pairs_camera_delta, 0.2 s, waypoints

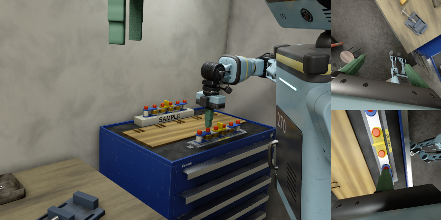R 170 54 1293, -5 96 26, 67 23 -71, 0. L -57 -113 484, -5 96 26, 11 -25 96, 110. Base. Camera 1418, 6 -96 -26

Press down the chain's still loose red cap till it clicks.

R: position x=+1 y=+0 z=+0 rotation rx=+0.0 ry=-0.1 rz=+0.1 | L: position x=+0 y=+0 z=+0 | base forward=+0 left=+0 turn_left=+0.0
